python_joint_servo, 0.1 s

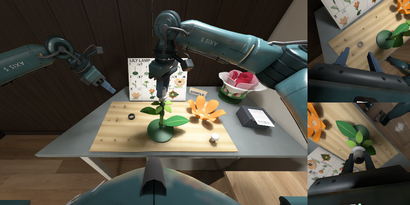R joints 100 19 -80 91 -80 102 -158, 445 -34 273, 1 1 -100, -79 61 0, 29. L joints 95 57 -82 103 -82 73 -5, 513 205 246, 29 -37 -88, -77 -64 1, 55. Torso joints 428. Base. Head 0 42. Camera 113 0 512, 74 0 -67, 0 -100 0
right.servo_j([1.752, 0.329, -1.398, 1.583, -1.394, 1.785, -2.765])
right.gripper.move(0.029)
left.servo_j([1.657, 1.001, -1.438, 1.789, -1.428, 1.275, -0.083])
left.gripper.move(0.055)
torso.move(0.428)
base.move(0.000, 0.000, 0.000)
head.move(0.001, 0.733)

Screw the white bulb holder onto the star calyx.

right.servo_j([1.744, 0.345, -1.397, 1.615, -1.390, 1.783, -2.750])
right.gripper.move(0.021)
